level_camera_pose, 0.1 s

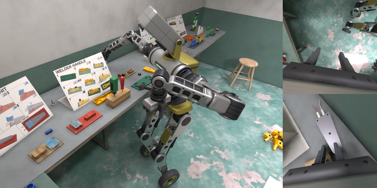R -347 855 1486, -39 86 -33, -50 11 86, 26. L 92 565 585, 0 100 1, 80 0 60, 60. Base. Camera 883, 3 59 80, 100 -6 0
R413714621461586467450511586026 L523641396500600501580500560060 B500500500

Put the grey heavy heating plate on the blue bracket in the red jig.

R413714622461586467451511586026
